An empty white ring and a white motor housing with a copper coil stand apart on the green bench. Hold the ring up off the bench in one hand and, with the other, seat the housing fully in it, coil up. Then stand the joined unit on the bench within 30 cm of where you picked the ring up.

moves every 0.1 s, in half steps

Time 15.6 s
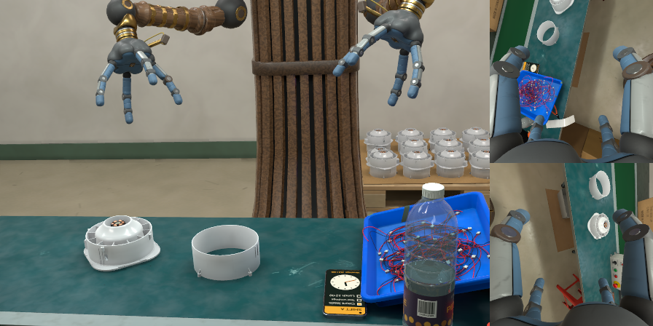C520 R423595656519577439414484452195t500390679i609500679m500609679r391500679e486553769 L572582614448579467435489575195t500610679i610500679m500390679r390500679e602554738

R501498502 L501498502m500497499r497500499
Lm500486493r486500493
hold
Lm500488493r488500493
Lm500489493r489500493
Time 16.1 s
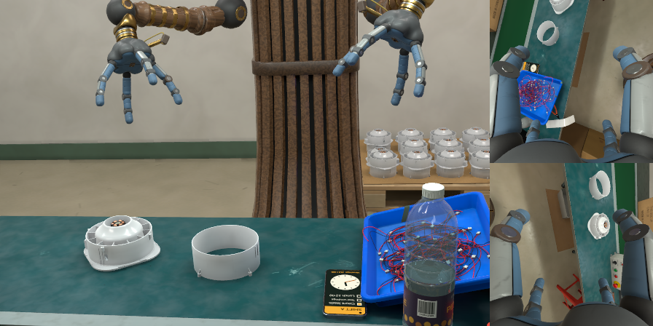C520 R423595656520577439414484452195t500390679i609500679m500609679r391500679e486553769 L572582614448579467435489575195t500610679i610500679m500376672r376500672e602554738

hold
hold
hold
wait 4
L501498504
hold
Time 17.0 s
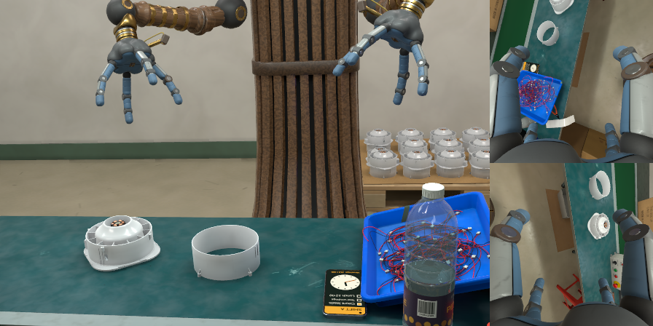C520 R423595656520577439414484452195t500390679i609500679m500609679r391500679e486553769 L572582614448579467435489575195t500610679i610500679m500370667r370500667e602554738

hold
R502498499 L500500500
R501498487501508497500 L491500493500498506500
R501498470502516495500 L478500482498496511500
R502498454505522492500 L469500473497496516500
R502498444507528489500 L460500468497494520500
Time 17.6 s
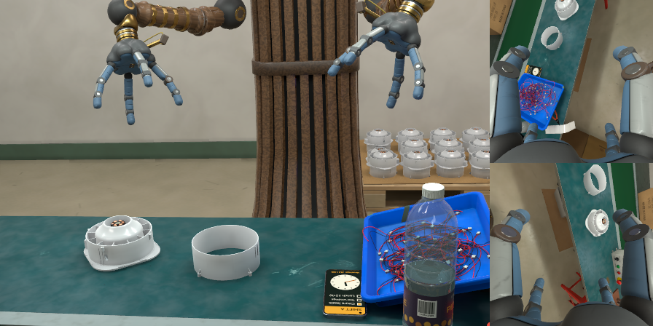C520 R424595649516578439409489461195t500390679i609500679m500609679r391500679e484553766 L568582610443574465434484574195t500610679i610500679m500370667r370500667e602554736

R504498437507532489500 L454500462498494522500
R503496435507532489500 L450502459497494525500
R503496435507532489500 L450502457497492527500
R503496435507532489500 L450500457497490527500
R503496435507532489500 L448500458495492527500
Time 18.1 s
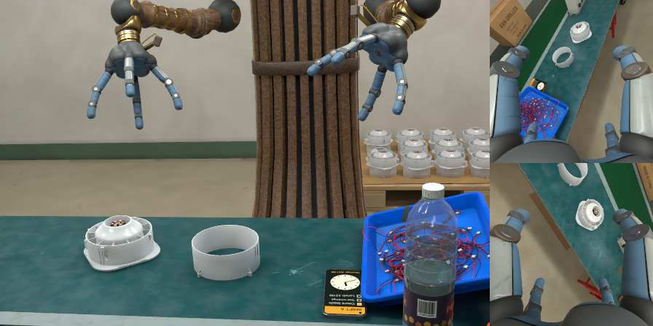C520 R424595631507581441400502490195t500390679i609500679m500609679r391500679e480554755 L553582598430559460434470569195t500610679i610500679m500370667r370500667e601554730

R503496435507532489500 L448502458495492527500
R503496435507532489500 L447502456495492526500
R503496433507532489500 L448502458497492525500
R501496434507534489500 L448500458497492527500
R503496435507532489500 L447500456495490527500
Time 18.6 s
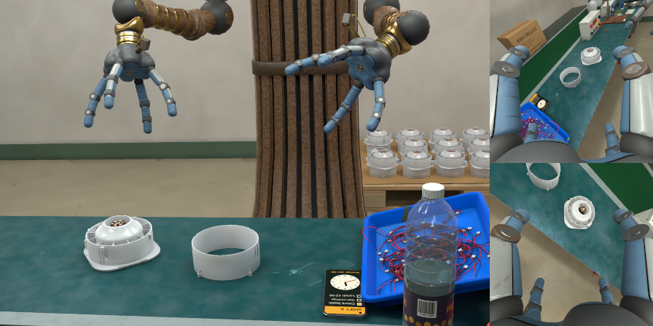C520 R424594612499584446403513522195t500390679i609500679m500609679r391500679e474553740 L538582585421539453439456566195t500610679i610500679m500370667r370500667e599553722

R503496435507532489500 L448502458495490527500
R503494435507532489500 L448502458495492526500
R505494434507532489500 L446502458497492525500
R503496433507532489500 L445502457497492527500
R503496433508532488500 L445502457497492527500
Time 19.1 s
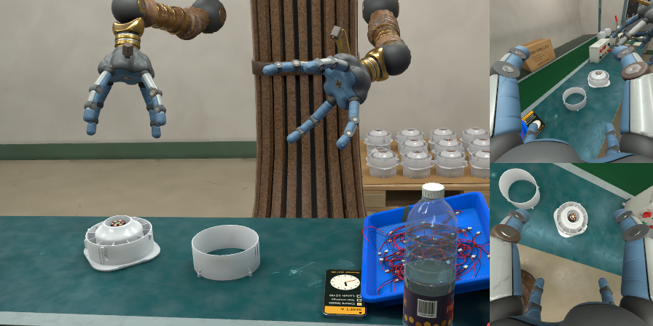C520 R424594593493588454417521551195t500390679i609500679m500609679r391500679e469548721 L523583572417517446447443563195t500610679i610500679m500370667r369500667e596551712

R501494434508532488500 L445502457497490525500
R503494435507532489500 L448502458497490525500
R503496435507532489500 L448500460497492525500
R504494437507530489500 L452500463497492525500
R502494442505528492500 L455500466498492522500
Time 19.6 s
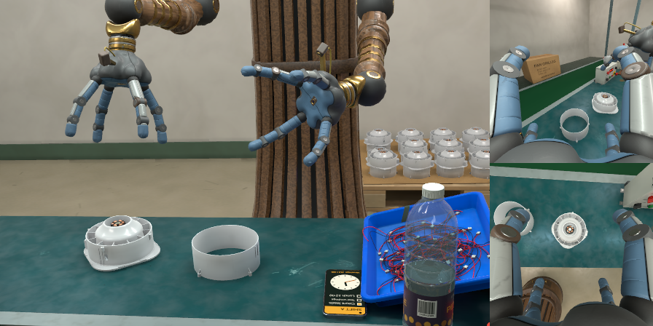C520 R424594575491593463439524576195t500390679i609500679m500609679r391500679e466539699 L508583560420496440458433561195t500610679i610500679m500370667r369500667e588546696

R503494452504524492500 L464500473497494516500
R502494465502518495500 L471498481498496511500
R502494482501510497500 L485496493500498506500
L498496501
hold
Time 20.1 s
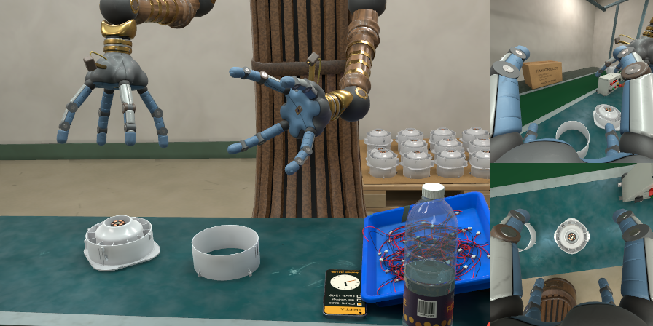C520 R424594566490594468452524584195t500390679i609500679m500609679r391500679e465532689 L502583554423488438462430560195t500610679i610500679m500370667r369500667e582542688

hold
hold
hold
L502498499
hold
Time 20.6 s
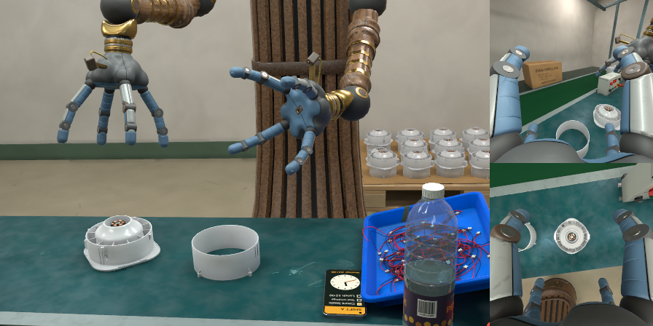C520 R424594566490594467452524584195t500390679i609500679m500609679r391500679e465532689 L502583554423488438462430560195t500610679i610500679m500370667r369500667e582542688

hold
L503498503
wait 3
L501496502
Re495500491 Le497504493
Le499510496
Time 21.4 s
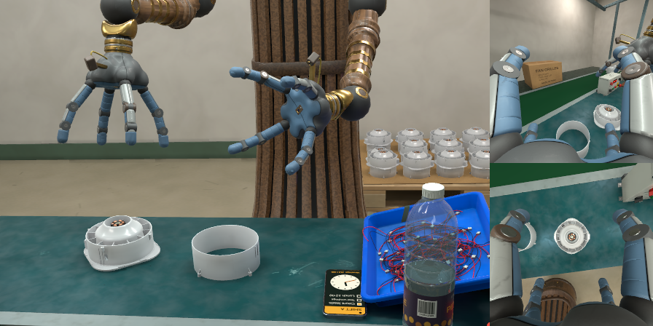C520 R424594566490594467452524584195t500390679i609500679m500609679r391500679e465533689 L502583554423488438462430560195t500610679i610500679m500370667r369500667e582542688

Re496508491 Le502516499
Re496510491 Le502518499
Re498512490 L503496503e503522501
Re498514490 Le503524501
R501496502e498518488 Le503528503
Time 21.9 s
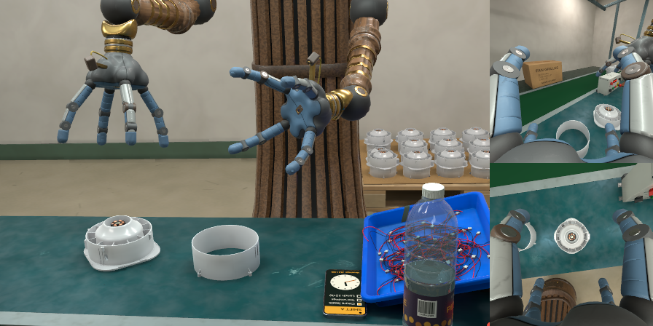C520 R424594566490594467452524584195t500390679i609500679m500609679r391500679e465538689 L502583554423488438462430560195t500610679i610500679m500370667r369500667e584549691

Re498522488 Le503532503
Re498524488 Le503534503
Re497524486 Le503536503
R503496501e497526486 Le503538503
Re496528484 Le503540503
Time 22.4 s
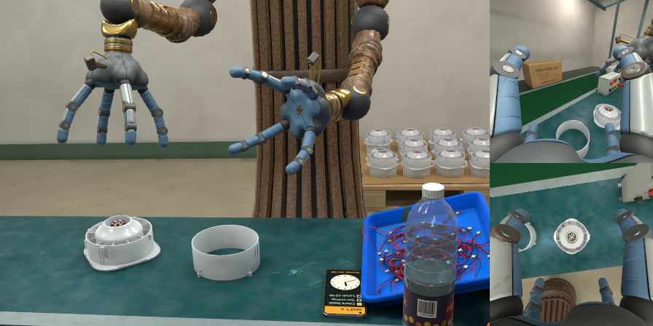C520 R424593566490594467452524584195t500390679i609500679m500609679r391500679e465546687 L502583554423488438462430560195t500610679i610500679m500370667r369500667e586560694

Re496528484 Le503542501
Re496528484 Le503542501
Re496528484 Le503540501
Re496528484 Le504540499
Re496528484 L503496501e503540497
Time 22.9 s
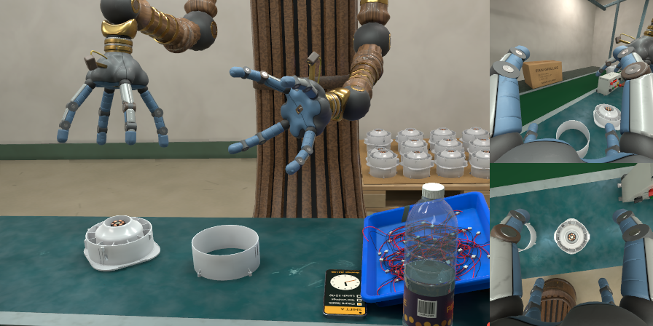C520 R424594566490594467452524584195t500390679i609500679m500609679r391500679e464555685 L502583554423488438462430560195t500610679i610500679m500370667r369500667e587572697

Re496526482 Le501540497
R501496502e496526482 Le501540497
Re496526482 Le500540496
Re496526482 Le500540496
Re496526482 Le502540495
